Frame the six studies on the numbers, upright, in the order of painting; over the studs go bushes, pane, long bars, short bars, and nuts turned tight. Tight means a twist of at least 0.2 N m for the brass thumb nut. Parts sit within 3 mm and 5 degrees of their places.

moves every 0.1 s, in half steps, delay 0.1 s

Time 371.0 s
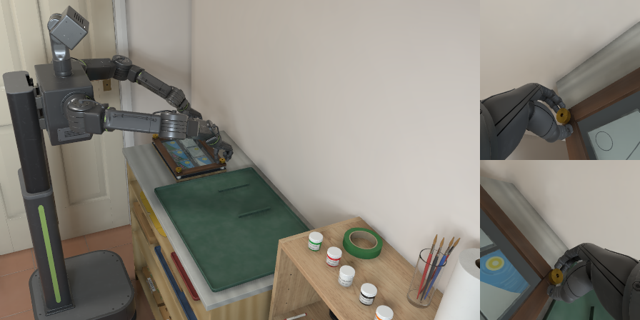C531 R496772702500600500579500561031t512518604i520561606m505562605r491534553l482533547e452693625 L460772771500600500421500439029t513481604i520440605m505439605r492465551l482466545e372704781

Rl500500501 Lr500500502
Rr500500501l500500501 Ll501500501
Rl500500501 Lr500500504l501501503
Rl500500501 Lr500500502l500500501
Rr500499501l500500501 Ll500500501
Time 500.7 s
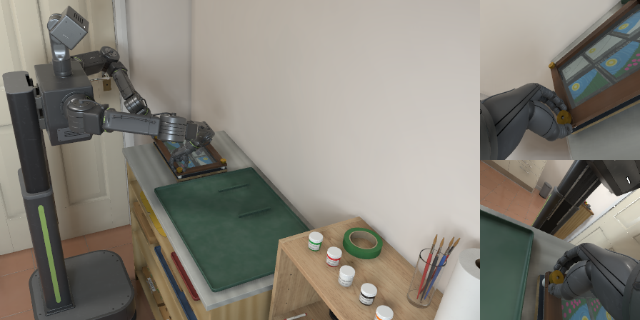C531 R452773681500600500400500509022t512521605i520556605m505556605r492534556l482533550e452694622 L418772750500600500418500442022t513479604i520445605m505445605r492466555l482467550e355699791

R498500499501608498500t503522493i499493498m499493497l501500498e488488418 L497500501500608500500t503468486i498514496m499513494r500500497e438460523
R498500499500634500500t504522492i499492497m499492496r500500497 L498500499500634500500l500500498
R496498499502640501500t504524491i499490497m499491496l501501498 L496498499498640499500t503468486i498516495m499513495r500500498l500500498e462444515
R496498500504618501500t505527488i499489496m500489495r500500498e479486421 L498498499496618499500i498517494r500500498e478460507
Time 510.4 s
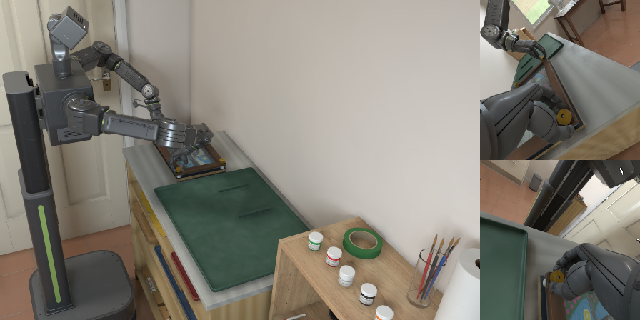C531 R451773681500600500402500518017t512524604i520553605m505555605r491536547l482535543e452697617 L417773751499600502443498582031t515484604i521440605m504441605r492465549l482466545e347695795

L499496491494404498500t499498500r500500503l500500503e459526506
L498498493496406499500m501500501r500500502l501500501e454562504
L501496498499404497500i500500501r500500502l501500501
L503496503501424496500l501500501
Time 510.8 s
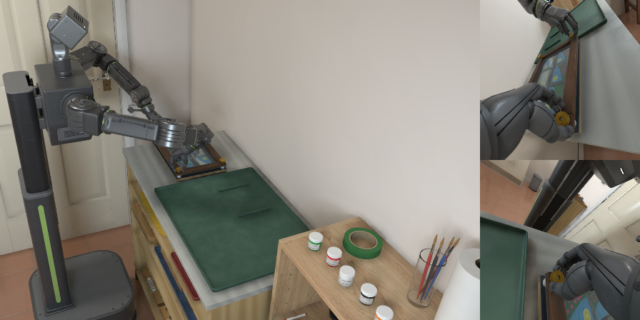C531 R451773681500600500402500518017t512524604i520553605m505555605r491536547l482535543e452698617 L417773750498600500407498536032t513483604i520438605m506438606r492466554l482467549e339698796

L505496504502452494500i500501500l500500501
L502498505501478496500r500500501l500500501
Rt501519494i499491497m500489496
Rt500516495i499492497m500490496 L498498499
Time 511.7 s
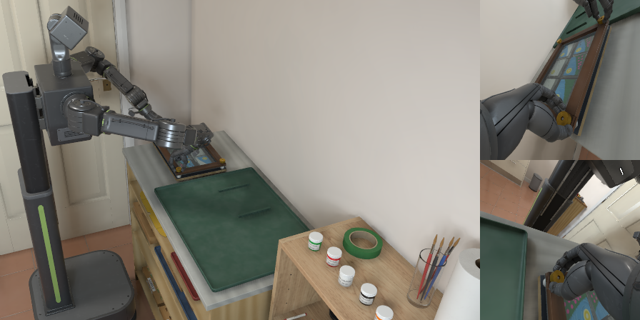C531 R451773681500600500402500518017t512524604i520553605m505555605r491536547l482535543e452698617 L417773751500600500401500516024t513480604i520443605m506444605r492466555l482467550e337702796

Lt500501500i500504500
Li500504500m500499500
L498498499500504500500i500505500
Rt501518494i499492497 L498498499500516500500i500503500
L498498499500528500500t500492499i499503499m499505499r500500499
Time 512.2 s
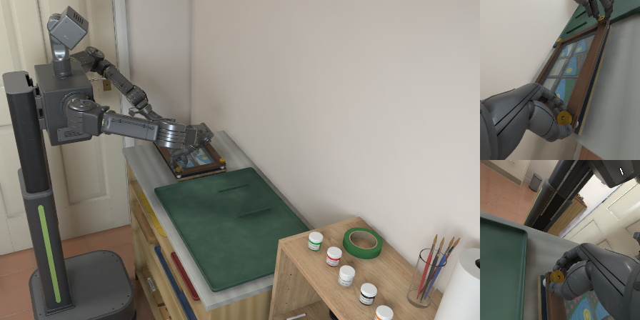C531 R451773681500600500402500518017t512524604i520553605m505555605r491536547l482535543e452698617 L417773751500600500401500516022t513481604i520447605m506445605r492466555l482467550e337702796

Rt501516495i499493498 L498500499500538500500t501486497i499505498m499508498r500500497l500500498
Rt501519493i499492497m499489495 L498500499500542500500l501500498
Rt501516495i499493498m499490496 L499498497500544500500t500486496i499507497m500507497
L499498497500544500500t500483495i499509497m500508497r500500498l501500498
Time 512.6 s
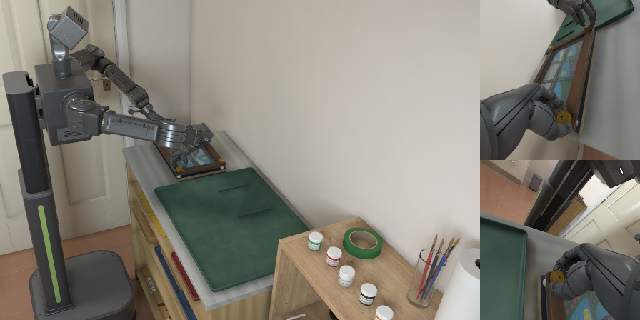C531 R451773681500600500402500518017t512524604i520553605m505555605r491536547l482535543e452698617 L417773751500600500406500533018t514478604i520447605m505447605r492466553l482467548e338699796

Rm500490496 L499498497500544500500t499482495r500500498
L499498497500544500500t498480493i498511496m500509496r500500498l500500498
L499498497501544498500t497477492i498512496m500510496r500500498l500500498e522480498
L499498497501538498500t496475490i498514495m500511495r500500498
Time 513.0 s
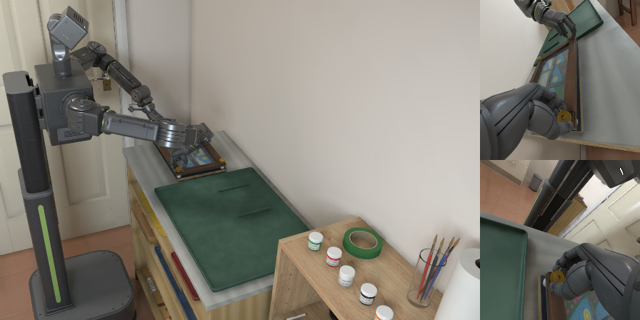C531 R451773681500600500402500518017t512524604i520552605m505555605r491536547l482535543e452698617 L417773751499600500416500554017t517477604i520447605m505448604r492466551l483467546e340695796

L499498497501526498500t495475490r500500498l500500498
Lt493475490
Lm499510496r499499498l500499499
hold
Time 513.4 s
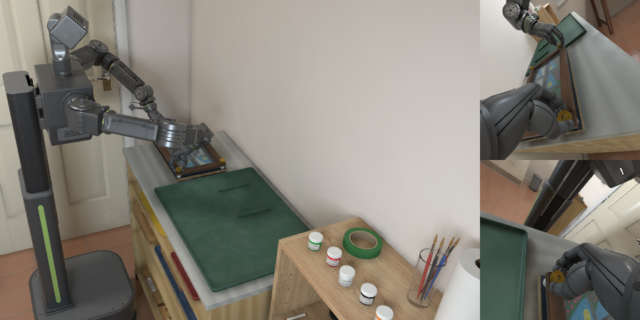C531 R451773681500600500402500518017t512524604i520552605m505555605r491536547l482535543e452697617 L417773751500600500426500567016t519477604i520447605m505449604r492466549l482467544e342694796

L499498497500502500500
Lt491476490i498513495r500499499l500499499
hold
hold
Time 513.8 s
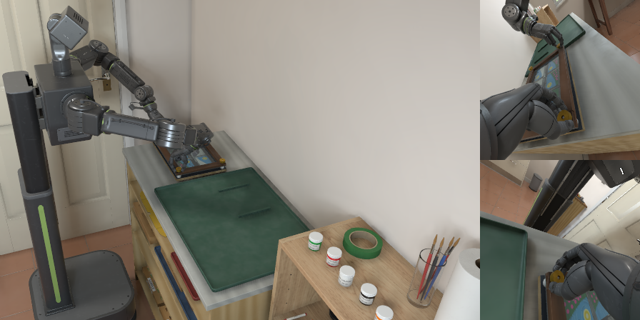C531 R451773681500600500402500518017t512524604i520552605m505555605r491536547l482535543e452697617 L417773751500600500426500568016t518477604i520447605m504449605r492465547l482465543e342694796

L499498497500518500500t490475490m501510495r500499500
L499498497500534500500
L499498497500534500500
Lt490475489
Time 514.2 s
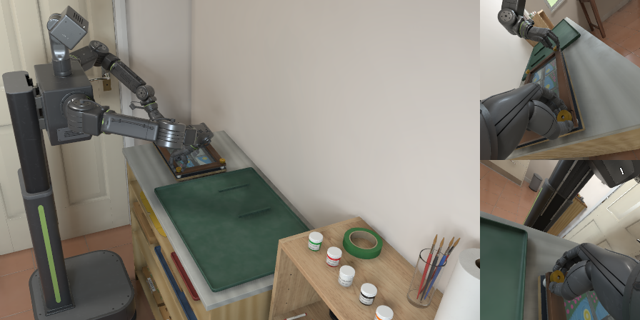C531 R451773681500600500402500518017t512524604i520552605m505555605r491536547l482535543e452697617 L417773751500600500435500576016t517477604i520447605m505449605r492464547l482465543e343695795

hold
hold
Lt489475489i498512496m500510495
hold
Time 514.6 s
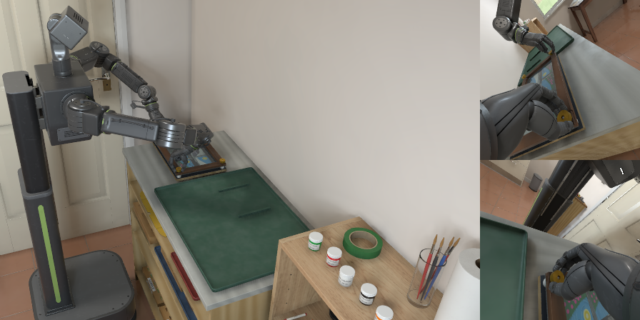C531 R451773681500600500402500518017t512524604i520552605m505555605r491536547l482535543e452697617 L417773751500600500438500578016t516477604i520448605m505448605r492464547l482465543e343695795

L499498497500512500500
L499498497500528500500
L501498498500534500500
L501498498500528500500
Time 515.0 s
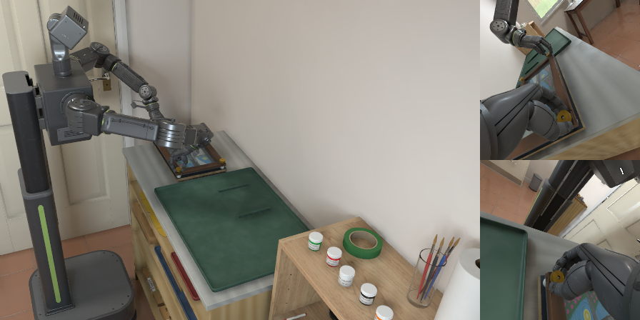C531 R451773681500600500402500518017t512524604i520552605m505555605r491536547l482535543e452697617 L417773751500600500445500584016t511477604i521447605m505448604r492464547l482465543e344697795

Lt494476490
Lt502480493i497514495
Rt502519494i498491497m500489496 Lt514483495i497515495m499511496
Rt502521492i498490496m500487494 Lt512493499i497514495m499510496
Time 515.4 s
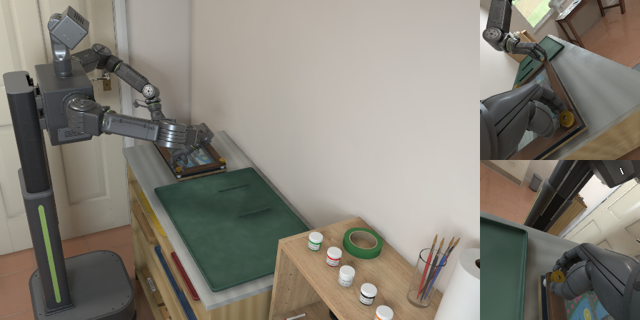C531 R451773681500600500402500518017t512525604i520552605m505555605r491536547l482535543e452697617 L418773750500600500451500587000t503457596i520450605m506453603r492464547l482465543e345698795

Rt503524491i498489496m500486494 Lt511493499i497514495m499511496
Lt510492498i497515495m498512495
Lt510491497i497516494
Lt510490496i497516494m499513493
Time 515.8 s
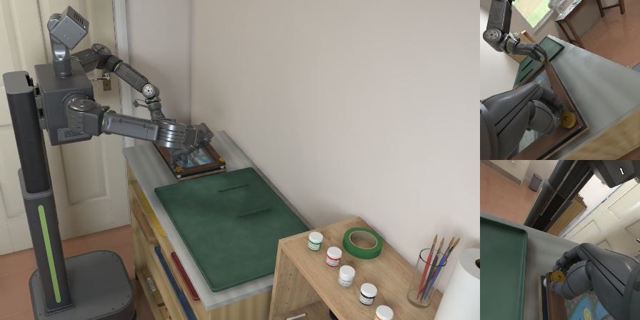C531 R451773681500600500402500518016t512525604i520552604m505555605r491536547l482535543e452697617 L418772750500600500452500587000t504457598i520452606m502453605r492464547l482465543e345697795

L494502504500496500500i496516494m502514493
L494502504500484500500
R499498497500506500500 L493502506500470500500t511489495i497517493m502515492e488488504
R499498497500528500500e498494482 L494502504502458501500t511489495m498515492e490478505
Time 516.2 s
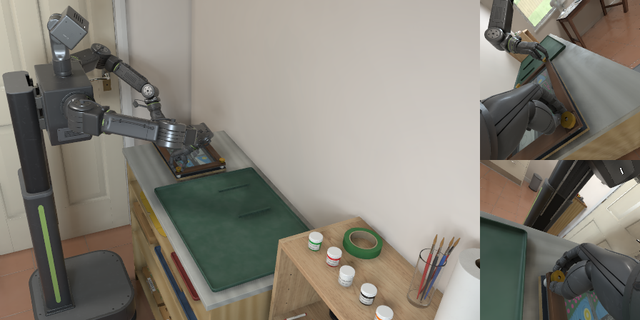C531 R451773681500600500402500518016t512526604i520552605m505556605r491536547l482535543e452697617 L418772750500600500448500586000t504457598i518452606m507454605r492464547l482465543e345697795

R498498499500554500500m500485493 L494502504502456501500
R499498497500574500500 L494502504500468500500i498517493
R501498498500584500500 Lt510489495
R501498498500588500500t507522491m498483492e487486439
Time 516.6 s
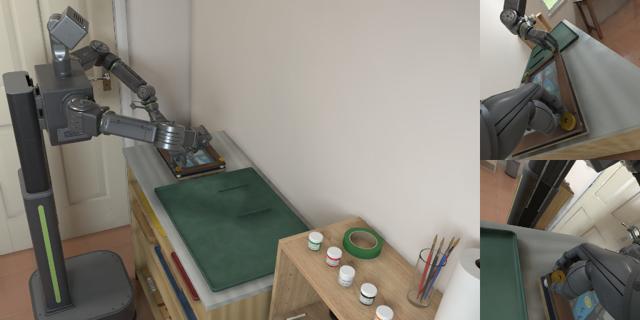C531 R451773681500600500413500549015t508526603i520552604m507557605r491536547l482535543e451697610 L418772750501600500432500573000t504456598i519454606m506454606r492464547l482465543e343694795

R501498498500588500500
R501498498500588500500t509521492m498481492
R501498498501588498500
R501498496501588498500
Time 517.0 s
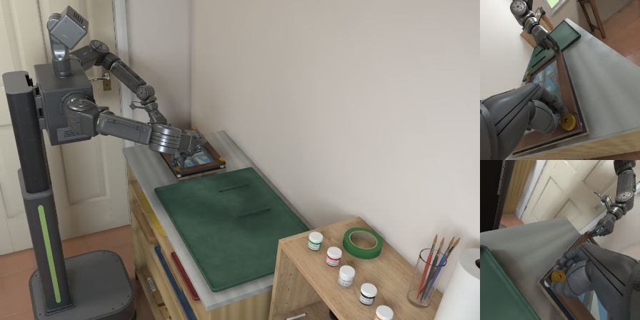C531 R451773681500600500445500583016t511527603i521553605m505558605r491536547l482535543e448693601 L418772750501600500431501572000t504456598i519454606m506453606r492464547l482465543e343694795

R501498496500590500500i497487495e489472466
R502500494500590500500e487486467 Le496506500
R500500496500588500500e483514461 L494502504e496506500
R498500495502588501500 Le500498500
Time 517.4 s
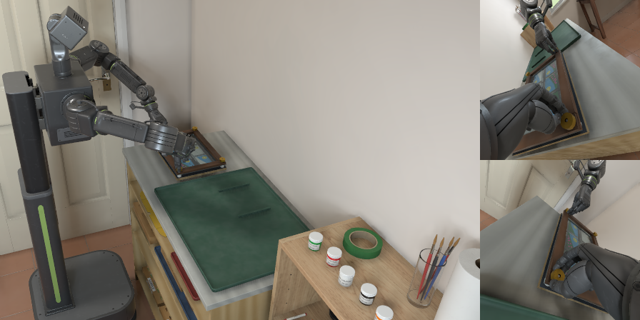C531 R451773681500600499489501599016t514528604i520555605m505558605r491536547l482535543e447691596 L418772750501600500431501572000t505456598i519454606m506453606r492464547l482465543e343694795

R500500496502588501500t503519492i497484494 Lt510489495m498516491
R502500494503590499500
R504498495501590498500
R504498495501592498500 Lt510488495i497517493m498517491
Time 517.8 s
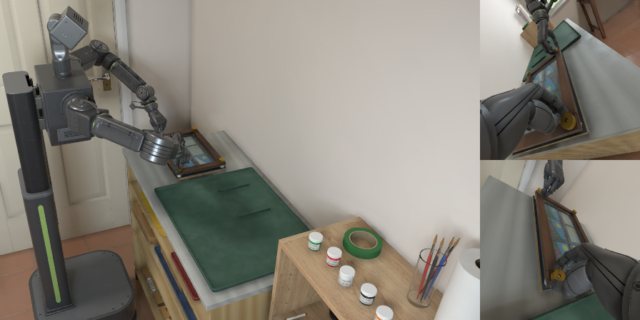C531 R451773682499600499529501596016t513528604i520555605m505558605r491536547l482535543e444697592 L418772750501600500431501572000t505456598i519454606m506453606r492464547l482465543e343694795

R507498494501586498500
R507498494501564498500
hold
Lt510487494i499520492
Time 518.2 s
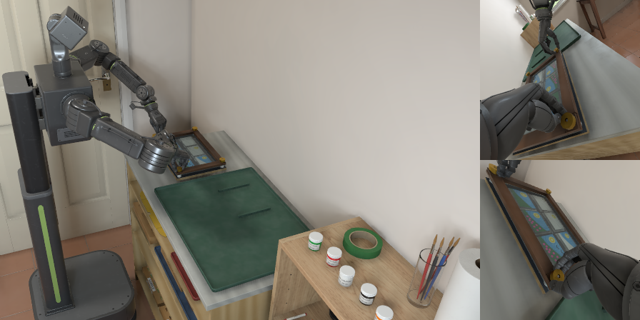C531 R451773682499600500564500577016t513527604i520554605m505557605r491536547l482535543e443704592 L418772750501600499431501572000t505455599i516452607m506453607r492464547l482465543e343694795

L492502503501498503500m498519490
R503498493499504497500
Ri498487495m499483492 Lt509487493
R501498492 Lm498519489
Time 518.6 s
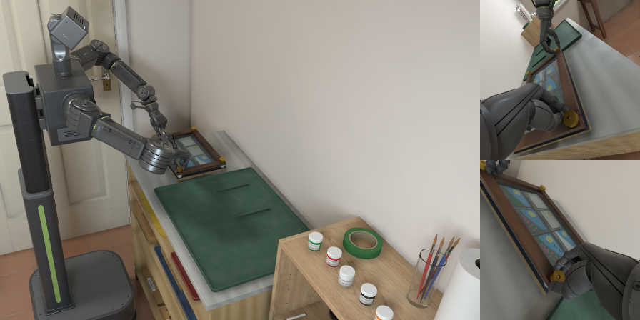C531 R451773682500600501567500574016t512526604i520553605m505557605r491536547l482535543e443705592 L418772750500600500430501572000t507456599i521452607m506453607r492464547l482465543e343693795

Lt509486492
L492502503
hold
hold
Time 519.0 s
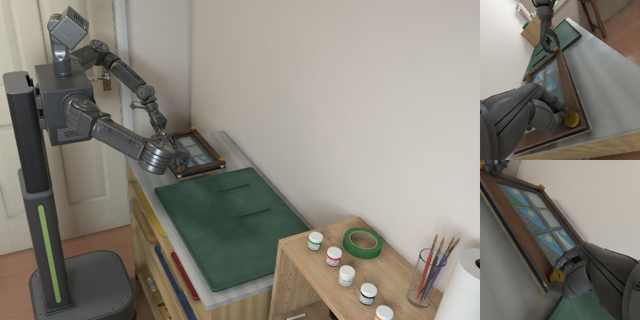C531 R451773682500600501567500574016t513526604i522553605m503555605r491536547l482535543e443705592 L418772750500600500430500572000t507456599i521453607m506453607r492464547l482465543e343693795

R502498494500512500500 Lt508490495i495517493m498517491r500499499l500499499
R502498494498530499500 Lt507498499i497513495m498513494r500499498l500499498
R502498494498534499500 Lt506507503i497508498m499508497
R502498494498528499500 Lt506508503i495507498m500507498r499500500l500500501
Lr500501503l501501503
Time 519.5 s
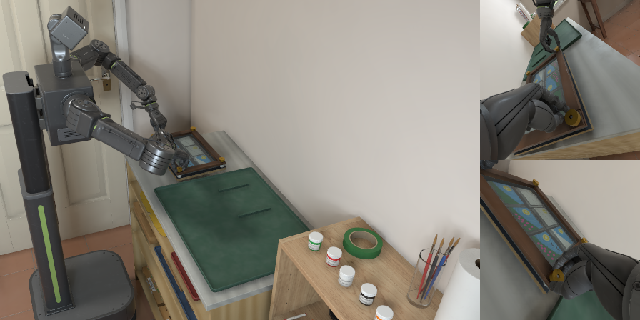C531 R451773682500600500576500566015t512526604i522553605m503555604r491536547l482535543e443707594 L418772751500600500430500572000t510460601i523452607m504455607r492463545l481464541e343693795

Lt503498499i496512496m500507496r500501504l501502504
Lt504489495i495516494m499512493r500501503
Lt504481490i494520492m498516490r500500501l500500501
R500498496t507522491i496486495m501485493 Lm497516490r500500499l500499499
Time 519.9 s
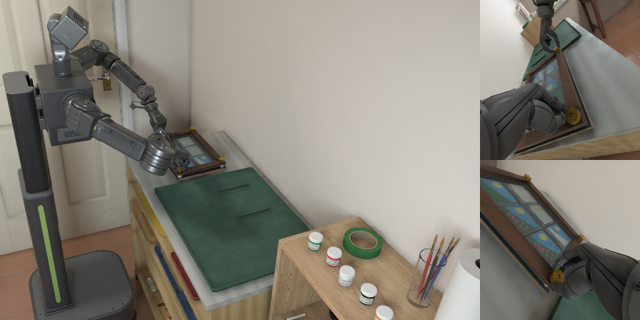C531 R451773682500600500578500563015t511526604i522552604m503555604r491536547l482535543e443708594 L418772751500600500430500572000t512460601i521453607m507456607r492465549l482466545e343693795

Lr500499498
Lt503482491l500499498
Lt502487493i494517492m499507495
Lt502488493r500500499l500500499
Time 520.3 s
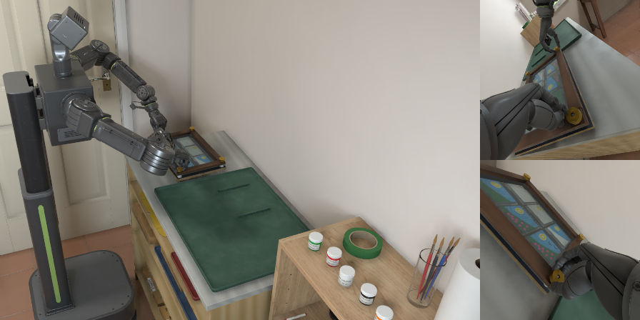C531 R451773682500600500578500563015t511526604i522552605m505555604r491536547l482535543e443708594 L418772750500600500430500572000t514454599i522455606m504467600r492464548l482465544e343693795

Lt502489494i494516493m500503498
Rt508523491 Lt500501500i497507497m501494502r500500501l500500501
Lt499520505i498492499m501483504r500502505l501502504
Lt499531506i499485500m501474505
Li500484500m501475505l500501503
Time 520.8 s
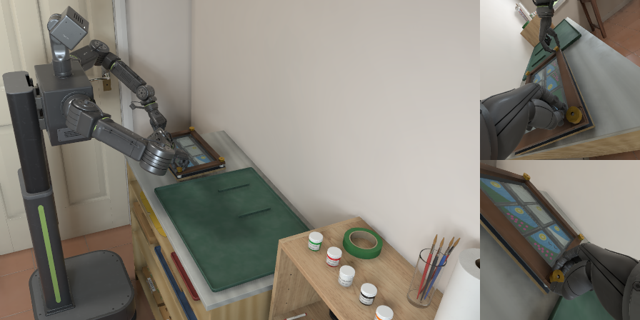C531 R451773681500600500578500562015t511525604i522552605m505555604r491536547l482535543e443708594 L417773751500600500430500572000t515458600i521451606m505461601r492465550l482466545e343693795

Lt499523503i499489499m500483502r500500502
Rt509524490 Lt499509500m500493500r500500502l500500501
Lt500503500i499499499l500500501
Lr500500502l500500501
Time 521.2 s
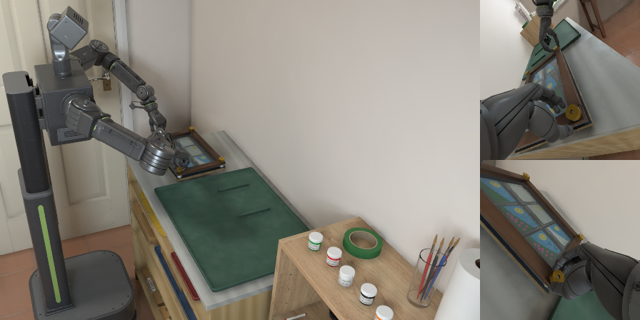C531 R451773681500600500578500562015t511525604i522552605m505555604r491536547l482535543e443708594 L417773751500600500430500572033t513484604i520438605m505438605r492466553l482467547e343693796

Ll500500501
Lt500499500l501500501
Rt510524490i496486494 L494500500r500500501l501501502
L487500499l500500501
L478500490l500500501
L474500484500496500500
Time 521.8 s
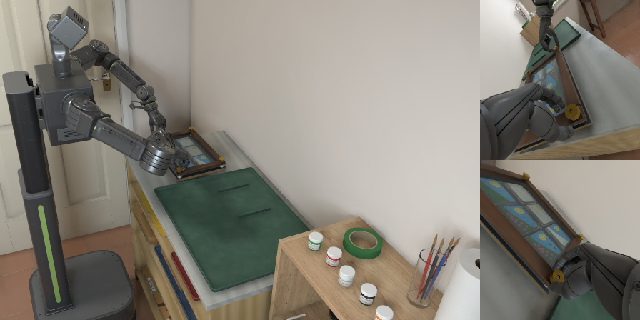C531 R452773681500600500578500562016t511525604i521551604m505555604r491536547l482535543e443707594 L416773751500600500430500572033t513484605i520438605m505438605r492466555l482467549e342694796

L479500483500482500500
Rt511524490 L485500488500462500500
L492500493500436500500e470530501
L496498494500416500500e460556499
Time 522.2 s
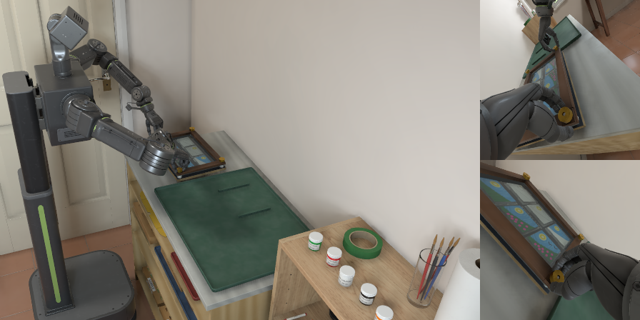C531 R452773681500600500578500562016t511525604i521551604m505555604r491536547l482535543e443707594 L413773749499600500423499563033t513484605i520438605m505438605r492466555l482467550e339693796

L499498497500394500500
L501498503501380498500
L504498506501376496500m499503500
L503498508502384494500i500499501m498506499e529552485
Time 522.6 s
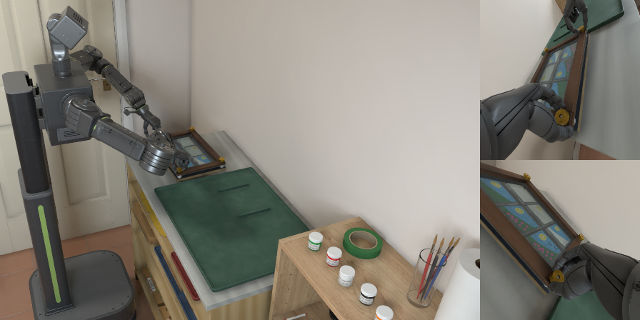C531 R451773681500600500578500562016t512525604i522552604m505555604r491536547l482535543e443707594 L413773748498600500401498514036t513484605i520438605m507432606r492466555l482467550e335704795

L503498510501412496500m497509499
L500498511m496511498
Rm500488495 L498498510503474499500m494513497
Lm493514496
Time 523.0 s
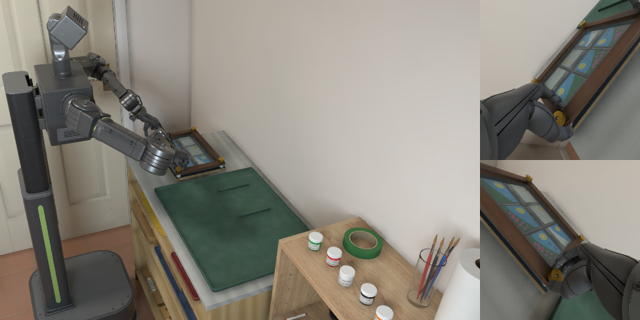C531 R451773682500600500578500563016t516525604i522554605m505553604r491536547l482535543e443707594 L414773748500600498404500471037t513484605i520438606m511430607r492466555l482467550e339709794

Lm493515496
R503498493 Lm493516495
Rt504524490m499489495 Li500500499m493517494
Lm493518494
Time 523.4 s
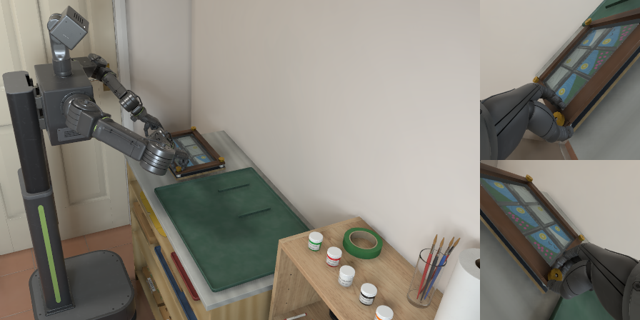C531 R451773682500600500578500563016t517525604i523555605m506553604r491536547l482535543e443707594 L414773748501600499405500469036t513484605i520438606m510431607r492466555l482467550e340709794

Rt502524490i495480492m500492496 Lm494519493
Rt498522491m500499500 Lm498507497
Lm500499501
Lm501497502
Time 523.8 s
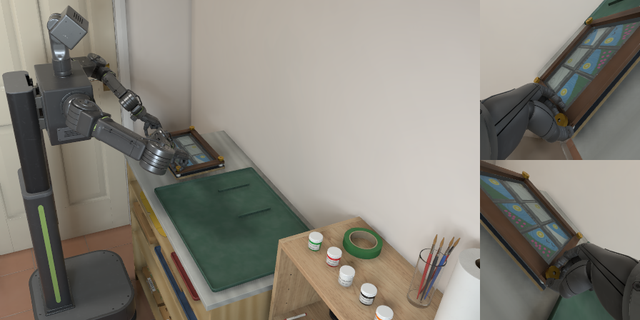C531 R451773681500600500578500562011t520526604i521557605m505543600r491536547l482535543e443707594 L414773749501600500405500468029t513484605i520438605m503445602r492466555l482467550e339709794

Rt498522491i496479492m500501501 Lm501496502
Lm502495502
R499498497t497522491 Lm502495501
Rt496518493i496481493m500502501
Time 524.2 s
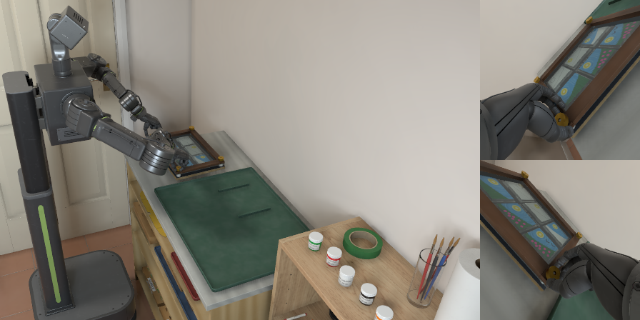C531 R452773681500600500579500562011t519526604i521557605m505544600r491536547l482535543e443707594 L413773749500600500405500468032t513483605i520438605m504440605r492466555l482467550e339709794

Rt495514495i496484494m500504502 L499498497
Rt495516494i497482494m500503501 L503498493
Rt495515495i498483495m501503502 L504496489
Rt495513496i498484495m501503502 L504494491
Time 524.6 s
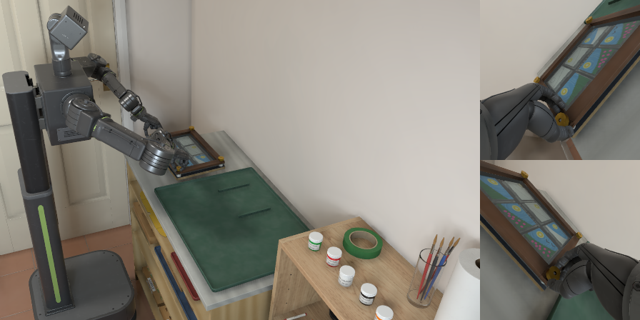C531 R452773681500600500579500562012t517526604i520557606m504544600r491536547l482535543e443707594 L414773748500600500405500468033t513483605i520438605m505438605r492466555l482467550e340709793

Rt496515495i497482494
Rt497518493i497480493m500501501
Rt497520492i498479493m500499500
hold
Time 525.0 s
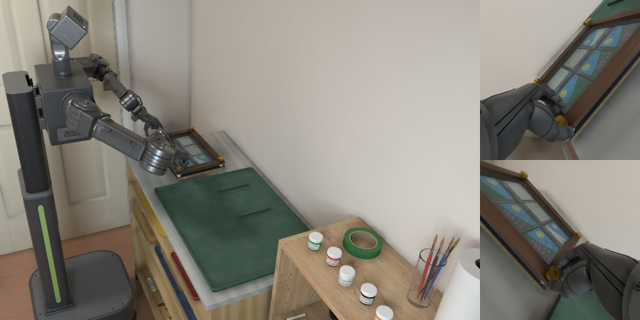C531 R452773681500600500579500562011t515527604i521557606m504544601r491536547l482535543e443707594 L414772748500600500405500468033t513483605i520438605m505438605r492466555l482467550e341709793

Rt497520493i498478493m500498500 L498498499
Rt497523491i497477491m500498499
Rt497519493i497481493
Rt499507498i498493498m500499500
Rt501500500i499501500m500501500
Rt500499500i499502500m500502501
